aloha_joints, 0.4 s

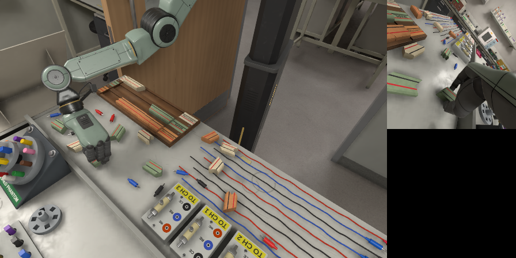R joints -64 36 48 38 -87 -112, 228 588 26, 3 17 -99, -98 18 0, 16, tips 19 31 148, 20 80 150, 8 52 88, -13 48 78. Torso joints 817. Base. Camera -247 852 637, 31 -62 -72, -88 -48 3
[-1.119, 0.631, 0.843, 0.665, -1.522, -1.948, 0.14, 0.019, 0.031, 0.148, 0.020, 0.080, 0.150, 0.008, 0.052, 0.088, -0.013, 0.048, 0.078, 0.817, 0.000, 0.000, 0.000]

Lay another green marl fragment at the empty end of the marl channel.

[-1.071, 0.501, 1.162, 0.664, -1.615, -1.761, 0.01, 0.021, 0.048, 0.144, 0.023, 0.064, 0.146, 0.008, 0.051, 0.081, -0.013, 0.048, 0.072, 0.817, 0.000, 0.000, 0.000]
